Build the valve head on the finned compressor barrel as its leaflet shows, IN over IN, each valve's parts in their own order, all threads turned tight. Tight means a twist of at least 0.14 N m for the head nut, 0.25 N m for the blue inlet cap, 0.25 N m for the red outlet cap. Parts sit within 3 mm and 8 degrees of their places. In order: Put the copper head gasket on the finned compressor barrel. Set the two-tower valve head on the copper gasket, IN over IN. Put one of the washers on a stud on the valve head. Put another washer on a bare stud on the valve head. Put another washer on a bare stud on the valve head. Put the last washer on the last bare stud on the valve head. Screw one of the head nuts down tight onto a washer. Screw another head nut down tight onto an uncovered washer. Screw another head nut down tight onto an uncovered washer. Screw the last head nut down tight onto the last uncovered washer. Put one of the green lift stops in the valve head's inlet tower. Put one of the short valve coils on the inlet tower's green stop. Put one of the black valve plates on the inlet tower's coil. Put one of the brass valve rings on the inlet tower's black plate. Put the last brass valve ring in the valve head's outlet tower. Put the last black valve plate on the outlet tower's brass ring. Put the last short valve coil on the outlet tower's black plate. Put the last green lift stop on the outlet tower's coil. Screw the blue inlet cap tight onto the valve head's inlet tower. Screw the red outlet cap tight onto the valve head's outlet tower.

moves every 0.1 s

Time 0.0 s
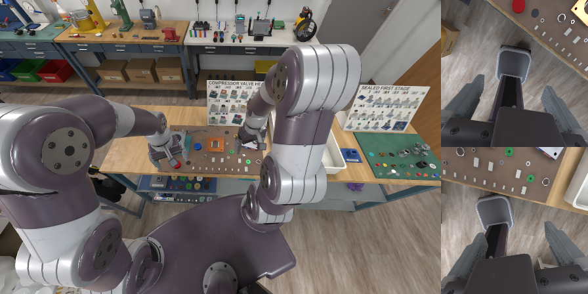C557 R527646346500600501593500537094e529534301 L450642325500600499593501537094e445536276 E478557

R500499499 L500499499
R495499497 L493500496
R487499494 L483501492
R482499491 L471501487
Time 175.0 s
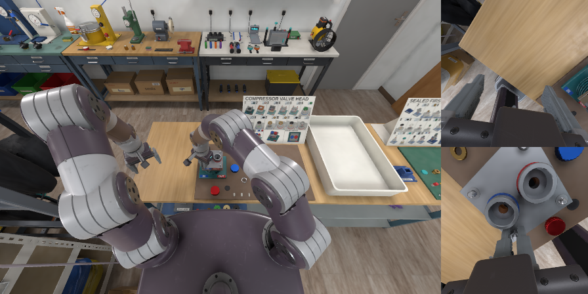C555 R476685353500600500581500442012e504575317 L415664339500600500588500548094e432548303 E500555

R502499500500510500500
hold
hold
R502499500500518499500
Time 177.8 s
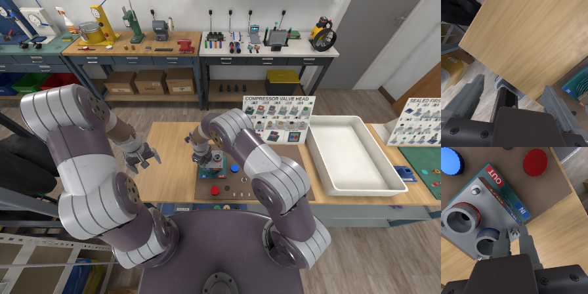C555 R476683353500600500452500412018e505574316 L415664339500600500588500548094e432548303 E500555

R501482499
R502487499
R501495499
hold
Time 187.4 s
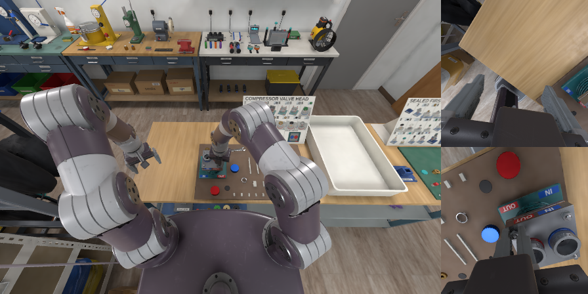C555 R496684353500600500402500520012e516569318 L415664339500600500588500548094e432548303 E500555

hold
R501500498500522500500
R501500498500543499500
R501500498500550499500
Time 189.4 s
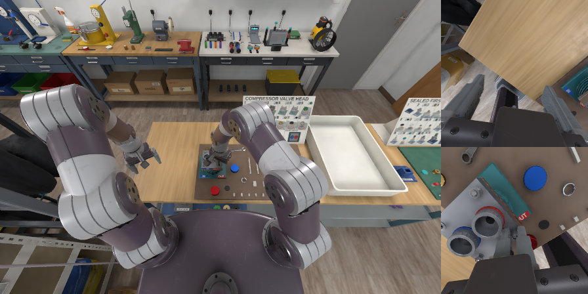C555 R497684353500600500587500451012e516569318 L415664339500600500588500548094e432548303 E500555

R501500498500551500500
R501500498500551500500
R501500498499550500500
R501500498500550500500
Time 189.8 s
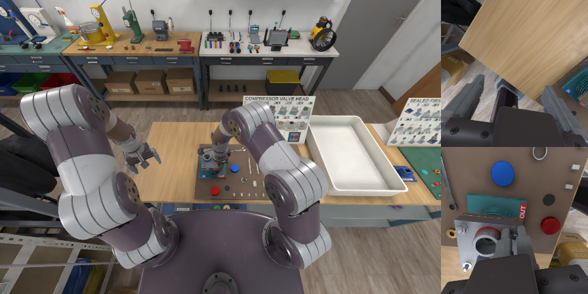C555 R497684353500600500518500402012e516569318 L415664339500600500588500548094e432548303 E500555

R500500498500551500500
R500500498500550500500
R501500498500547500500
R501500498500529500500
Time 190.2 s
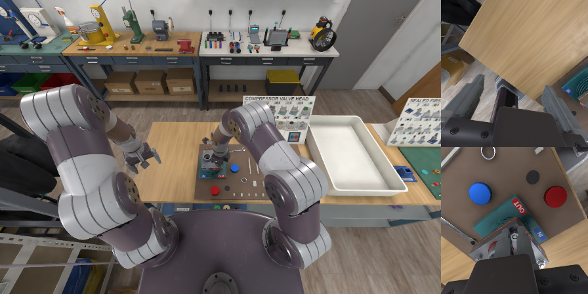C555 R496684353500600501454500411012e516569318 L415664339500600500588500548094e432548303 E500555

hold
hold
hold
R501500498499500500510
R500500498499500500506
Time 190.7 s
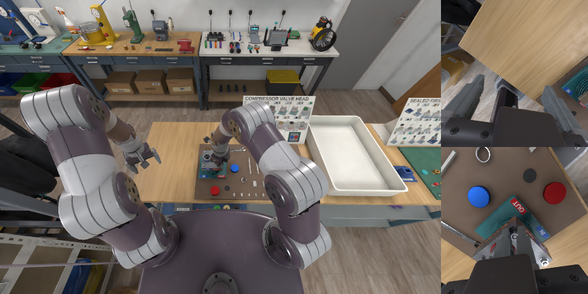C555 R497684353500600501447500415012e516569318 L415664339500600500588500548094e432548303 E500555

R500499499
hold
R501499500501488500500
R501499499501466500500
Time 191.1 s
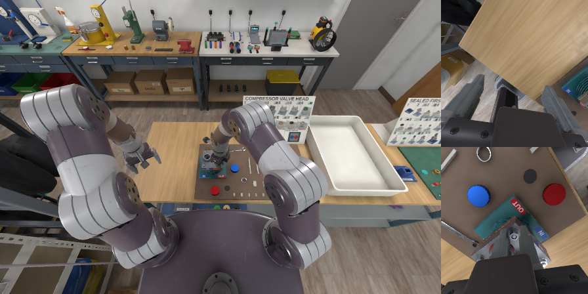C555 R496684353500600500449500414018e516569318 L415664339500600500588500548094e432548303 E500555

R501499499500452500500
R501499499499448501500
R501499499499448501500
R501500499500448501500
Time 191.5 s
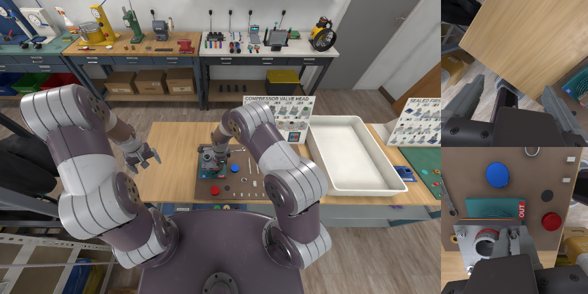C555 R496684353500600500528500404018e516569318 L415664339500600500588500548094e432548303 E500555

R501500499500448500500
R501499499500447500500
R501499499500447501500
R501499499500449501500
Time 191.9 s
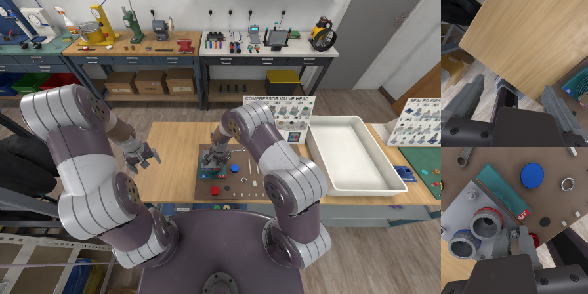C555 R496684353500600500584500445018e516569318 L415664339500600500588500548094e432548303 E500555

R501499499500449500500
R501499499500447500500
R501499499500447501500
R501499499500448501500
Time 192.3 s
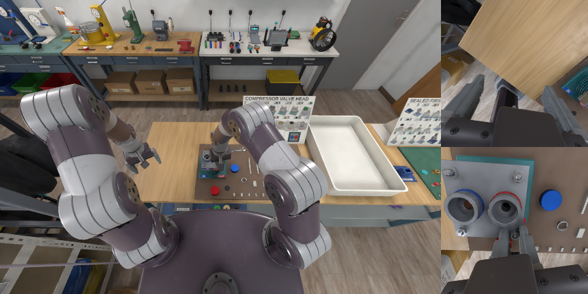C555 R496684353500600500595500531018e516569318 L415664339500600500588500548094e432548303 E500555

R502499499500448500500
R501499499500448500500
R501500499500447500500
R501500499500448500500
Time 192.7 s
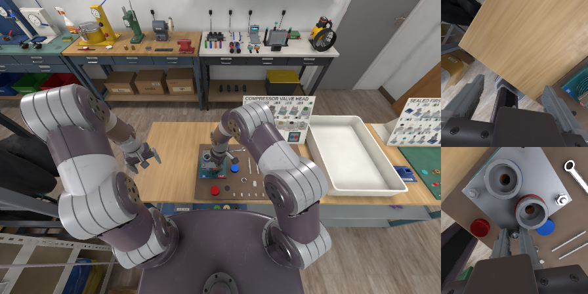C555 R497684353500600500543500590018e516569318 L415664339500600500588500548094e432548303 E500555

R501499499500448501500
R501499499500448501500
R501499499500448500500
R501499499500447500500
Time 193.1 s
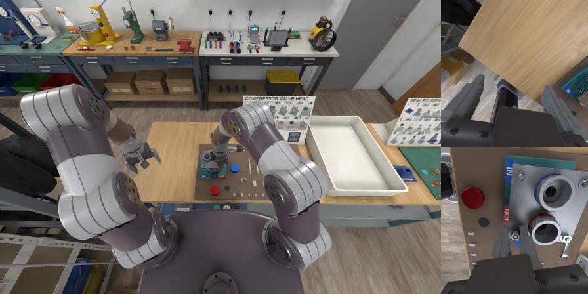C555 R497684353500600500475501597018e516569318 L415664339500600500588500548094e432548303 E500555

R501499499500448501500
R501499499500448501500
R501499499501448501500
R501499499501448501500
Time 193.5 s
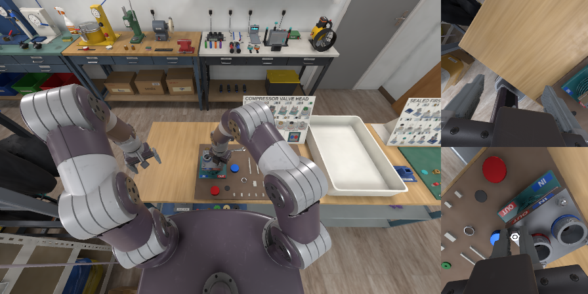C555 R497684353500600500408500539018e516569318 L415664339500600500588500548094e432548303 E500555

R501499499500460500500
R501500499500481500500
hold
R501499499
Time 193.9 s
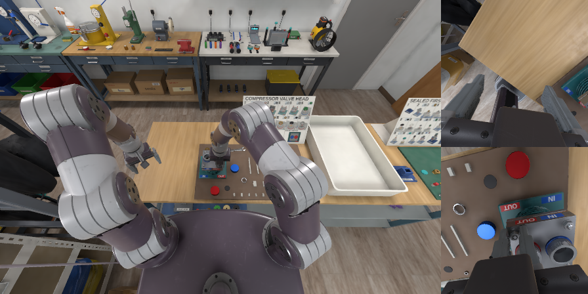C555 R497684353500600500400500503018e516569318 L415664339500600500588500548094e432548303 E500555

hold
R501499499500501500491
hold
hold
hold
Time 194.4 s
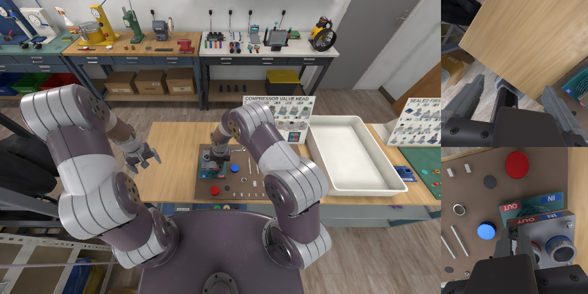C555 R496684353500600500400500504012e516569318 L415664339500600500588500548094e432548303 E500555

R501499499500512500496
R501499499500533500500
R501499499500547499500
R501499499500552499500
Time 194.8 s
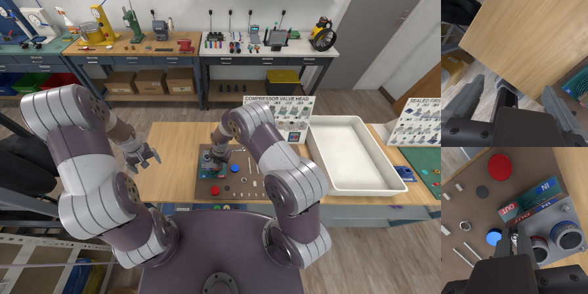C555 R496684353500600500411500546012e516569318 L415664339500600500588500548094e432548303 E500555

R501499499500552500500
R502499499500552500500
R502499499500552499500
R502499499500552499500
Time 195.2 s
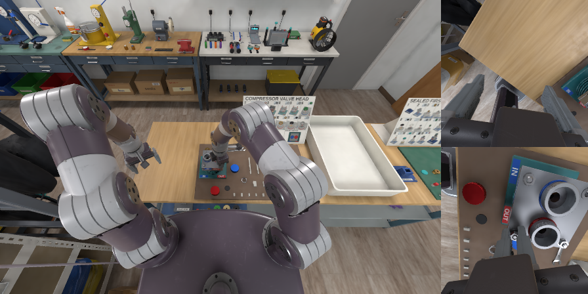C555 R497684353500600500472500596012e516569318 L415664339500600500588500548094e433548303 E500555

R502499498500552499500
R502499498500553500500
R502499498500552500500
R502499498500552499500
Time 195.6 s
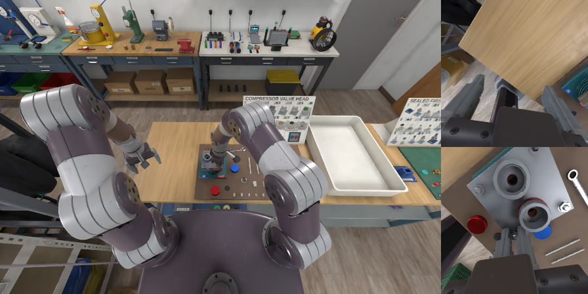C555 R496684353500600500550500587012e516569317 L415664339500600500588500548094e432548303 E500555

R502499498500552499500
R502499497500553500500
R501499497499551500500
R501499497499552500500
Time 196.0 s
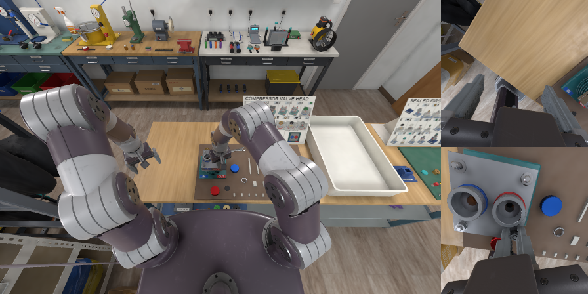C555 R497684353500600500594500534012e516569317 L415664339500600500588500548094e432548303 E500555

R501499497500552500500
R501499497500552500500
R501499497500552500500
R501499497500551500500
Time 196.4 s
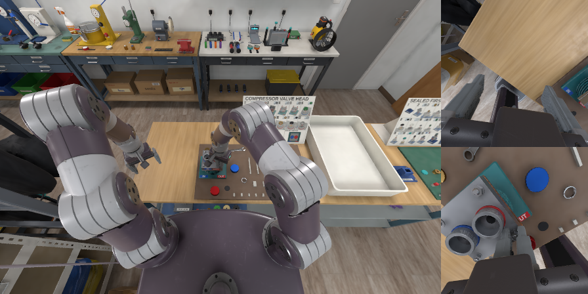C555 R496684353500600500590500456012e516569317 L415664338500600500588500548094e432548303 E500555

R501499497499552500500
R500499498499552500500
R500499498500552500500
R500499498500552500500
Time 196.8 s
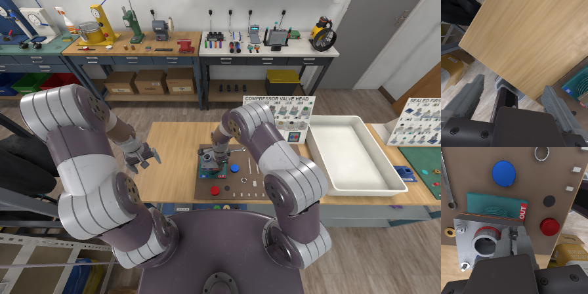C555 R496685353500600500521500402012e516569318 L415664339500600500588500548094e432548303 E500555

R500499498500553500500
R500499498500553500500
R500499498500540500500
R500499499500518500500
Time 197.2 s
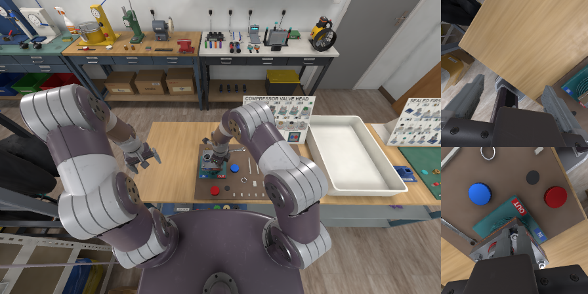C555 R497685353500600500450500414012e516569318 L415664339500600500588500548094e432548303 E500555

hold
hold
R500499499500500500510
R500499499500500500506
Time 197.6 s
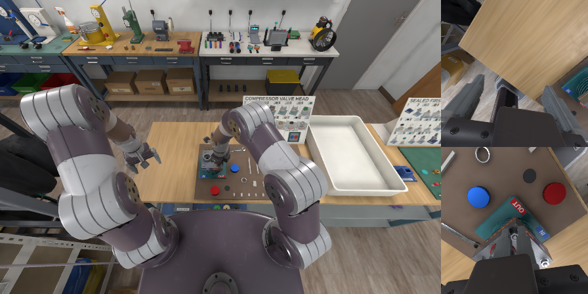C555 R496685353500600500446500416014e516569318 L415664339500600500588500548094e432548303 E500555

hold
hold
R502499499500496500500
R502499499500477500500
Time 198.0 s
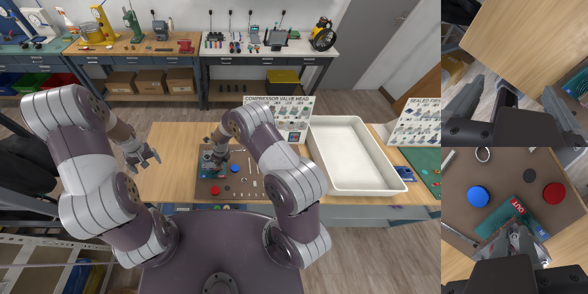C555 R497684353500600500449500414018e516569318 L415664339500600500588500548094e432548303 E500555

R501499499500458500500
R500500499500450501500
R501500499500448501500
R501499499500448501500
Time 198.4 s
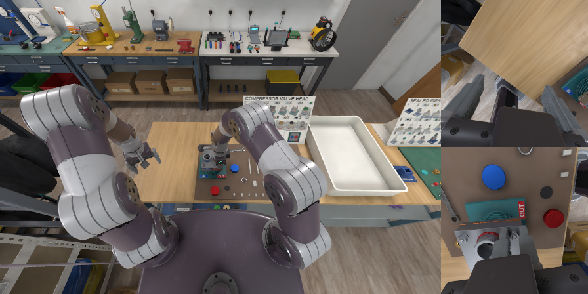C555 R497685353500600500517500402018e516570318 L415664339500600500588500548094e432548303 E500555

R501499499500447501500
R501499499500447500500
R501499499500447500500
R501499499500448501500
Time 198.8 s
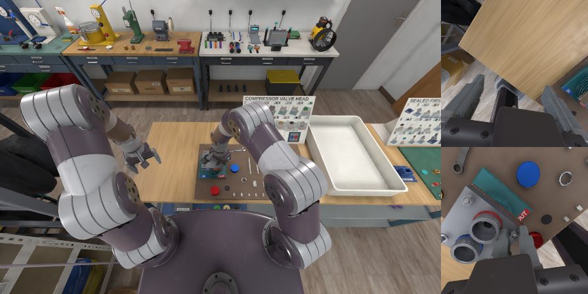C555 R496685353500600500577500437018e516570318 L415664339500600500588500548094e432548303 E500555

R501499499500448501500
R501499499500448500500
R501499499500448500500
R501499499500448500500
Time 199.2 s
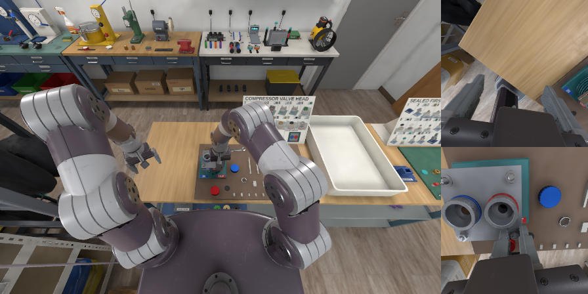C555 R496685353500600500598500522018e516570318 L415664339500600500588500548094e432548303 E500555

R501499499500448501500
R501499498500448501500
R502500499500447500500
R501500499500447500500
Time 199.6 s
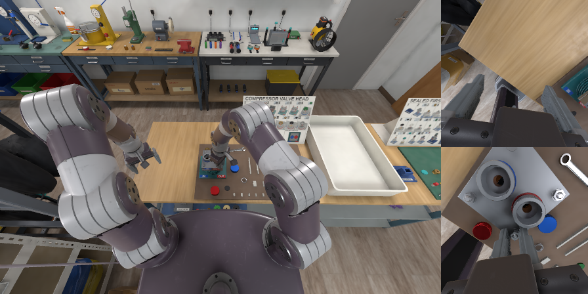C555 R497685353500600500552500585018e516570318 L415664339500600500588500548094e432548303 E500555

R501499499500448500500
R501499499500448500500
R501499499500447501500
R501499499500448501500
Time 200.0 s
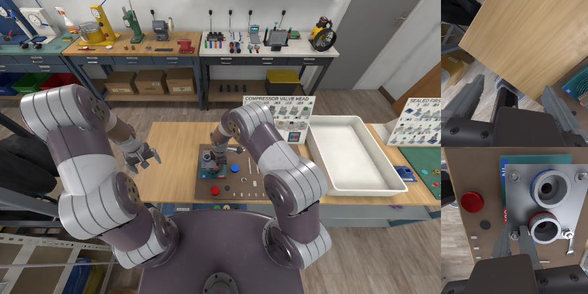C555 R497685353500600500474501597018e516570318 L415664339500600500588500548094e432548303 E500555

R501499499500448501500
R501499499500448500500
R501499499501448500500
R501499499500448501500
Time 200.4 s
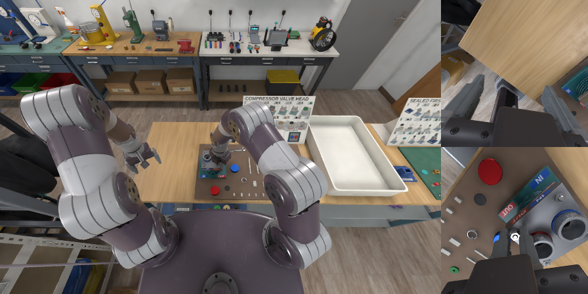C555 R497685353501600500413501548018e516570318 L415664339500600500588500548094e432548303 E500555

R501499499500451501500
R501499499500470500500
R501499499500491500500
hold
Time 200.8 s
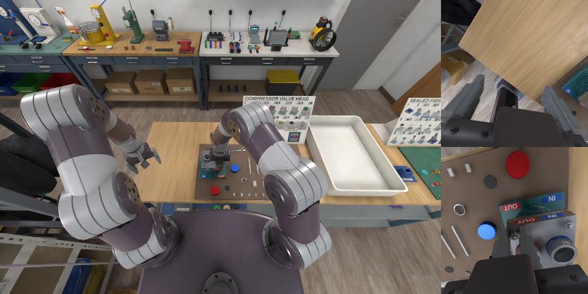C555 R497684353501600500400501503018e516569318 L415664339500600500588500548094e432548303 E500555

hold
R501500499500500500490
hold
R501499499
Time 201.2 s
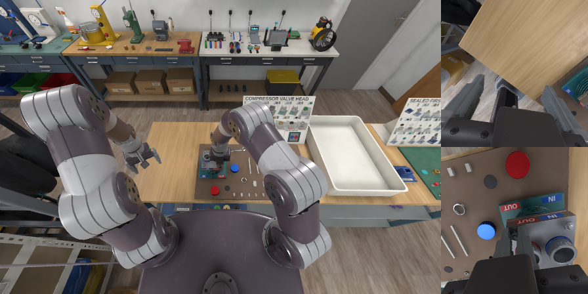C555 R497685353501600500400501503012e516570318 L415664339500600500588500548094e432548303 E500555

hold
R501499499501504500500
R501499499501523500500
R501499499500542500500
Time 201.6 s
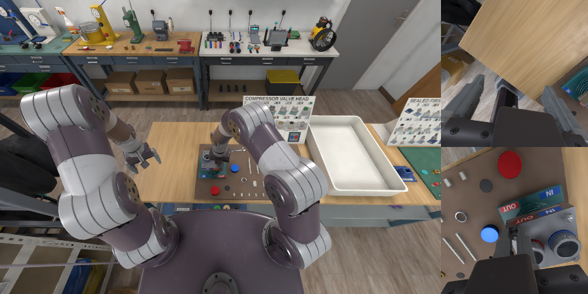C555 R496685353500600500404500528012e516569318 L415664339500600500588500548094e432548303 E500555

R501499499500551500500
R501499499500552500500
R502499499500552499500
R502499499500553499500
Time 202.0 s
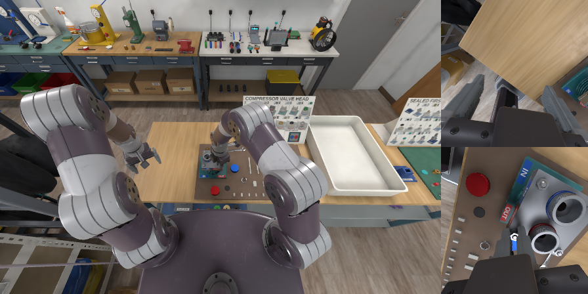C555 R497685353500600500452500588012e516570318 L415664339500600500588500548094e432548303 E500555

R502499499500553500500
R502499498500552500500
R502499498500552499500
R502499498500552499500
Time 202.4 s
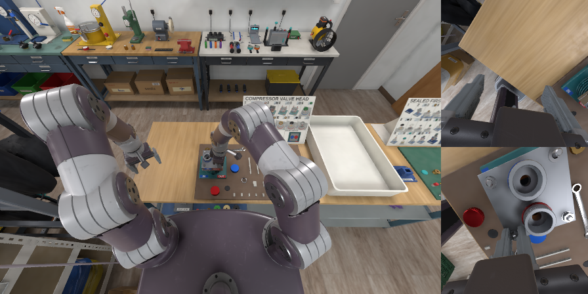C555 R497685353500600500531500595012e516570318 L415664339500600500588500548094e432548303 E500555

R502499498500552500500
R502499498500553500500
R502499498500553500500
R501499498499552500500
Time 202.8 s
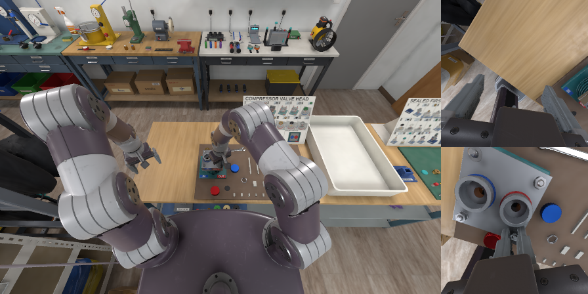C555 R497685353500600500590500544012e516570318 L415664339500600500588500548094e432548303 E500555

R501499498499552500500
R501499498500552499500
R501499498500553499500
R501499498500552500500
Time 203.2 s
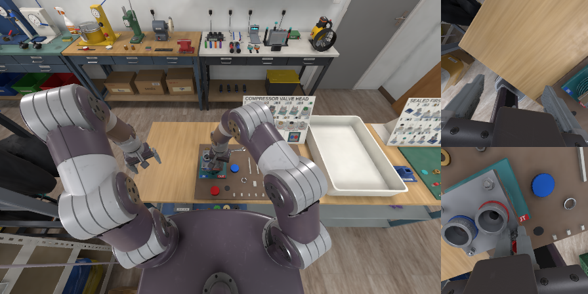C555 R497685353500600500594500465012e516570318 L415664339500600500588500548094e432548303 E500555

R501499498500552500500
R501499498500552500500
R501499498500552500500
R501499498500553500500
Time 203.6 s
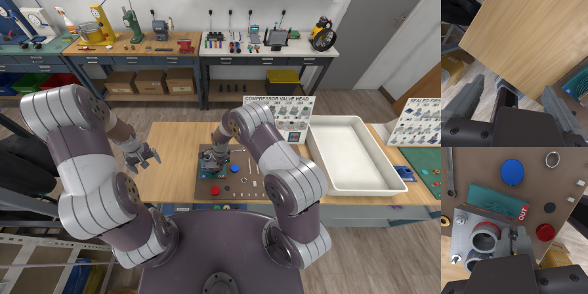C555 R497685353500600500540500408012e516570318 L415664339500600500588500548094e432548303 E500555

R500499498500552500500
R500499498500553500500
R500499498500552500500
R500499498500548500500
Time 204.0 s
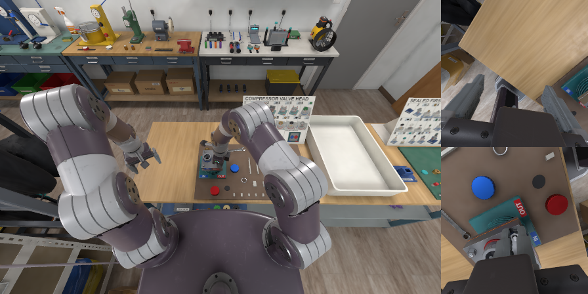C555 R496685353500600500471500404012e516569318 L415664339500600500588500548094e432548303 E500555

R500499499500530500500
hold
R501499499500502500500
hold
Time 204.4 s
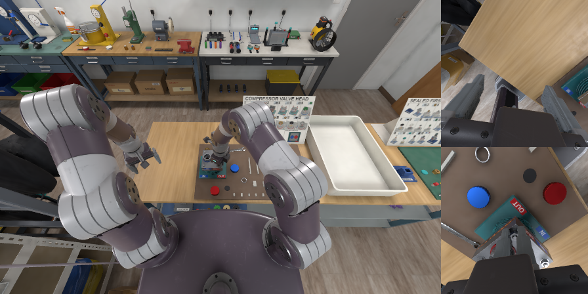C555 R496685353500600500446500416012e516570318 L415664339500600500588500548094e432548303 E500555

hold
R500499499500499500510
R500499499500499500506
hold
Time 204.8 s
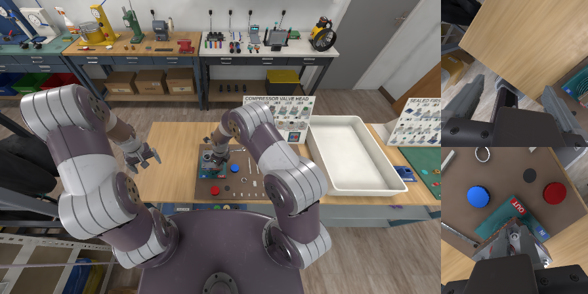C555 R496685353500600500447500415018e516570318 L415664339500600500588500548094e432548303 E500555

hold
R501499499500496500500
R502499499500478500500
R501499499500458500500
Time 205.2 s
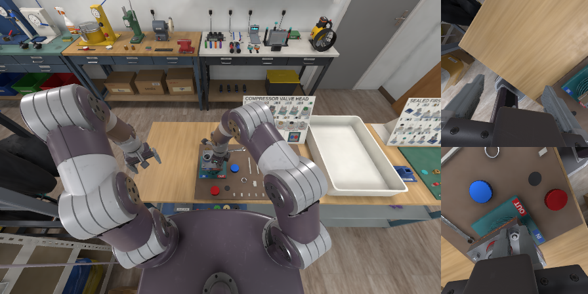C555 R497685353500600500468500405018e516570318 L415664339500600500588500548094e432548303 E500555

R501500499500449501500
R501500499500448501500
R501499498500448500500
R501499499500447500500
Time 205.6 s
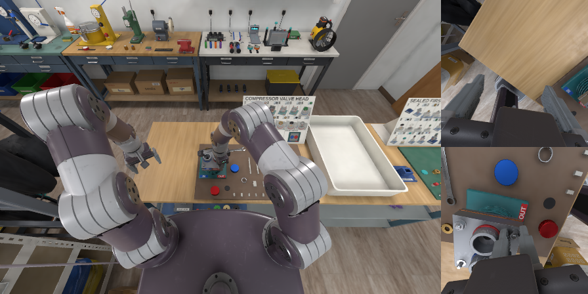C555 R496685352500600500546500411018e516570318 L415664339500600500588500548094e432548303 E500555

R501499499500448501500
R501499499500448501500
R501499499500447500500
R501499499500448500500
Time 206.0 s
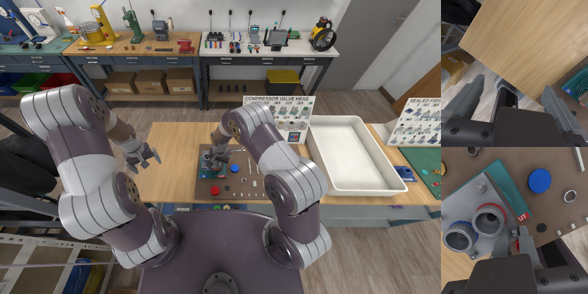C555 R496685353500600500596500472018e516570318 L415664339500600500588500548094e432548303 E500555

R501499499500449500500
R501499499500448500500
R501499499500447500500
R501499499499448501500
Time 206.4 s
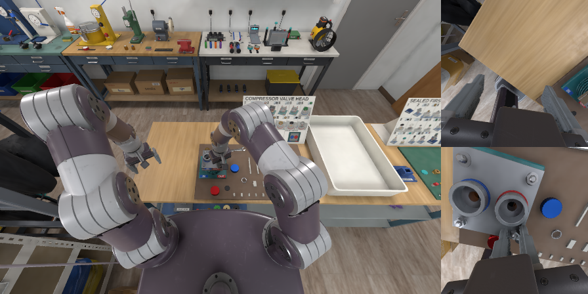C555 R497685353500600500587500550018e516570318 L415664339500600500588500548094e432548303 E500555

R501499499499448501500
R501500499500448500500
R501500499501448500500
R501499499500447501500
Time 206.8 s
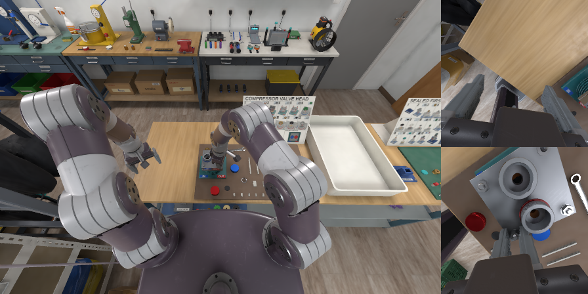C555 R496685353500600500524500597018e516570318 L415664339500600500588500548094e432548303 E500555

R501499499500448500500
R501499499500448500500
R501499499500448501500
R501499499500447501500
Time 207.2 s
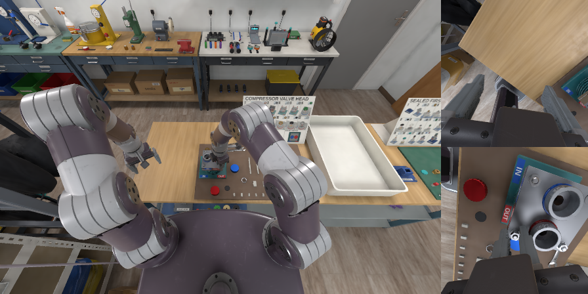C555 R497685353500600500447501585018e516570318 L415664339500600500588500548094e432548303 E500555

R501499499500448500500
R501499499500448500500
R501499499500448501500
R501499499500451501500
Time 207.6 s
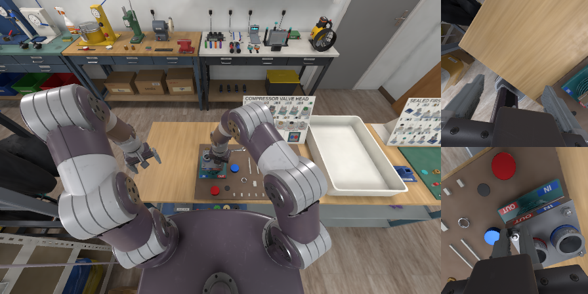C555 R497685353501600500405501530018e516570318 L415664339500600500588500548094e432548303 E500555

R501499499500470501500
R501499499501490500500
R501499499501499500500
hold
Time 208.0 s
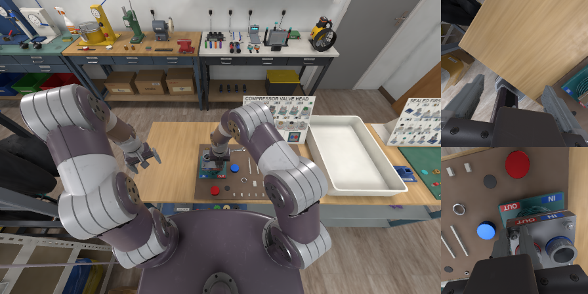C555 R496685353500600501400500504018e516570318 L415664339500600500588500548094e432548303 E500555

hold
R501500499500500500491
hold
hold
hold
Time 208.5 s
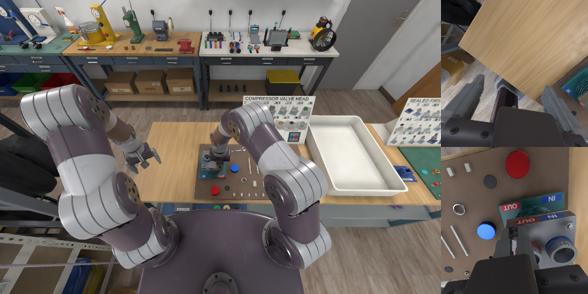C555 R496685353501600500400501504012e516570318 L415664339500600500588500548094e432548303 E500555

R501500499500504500496
R501500499500522500500
R501500499500542500500
R501500499500551500500
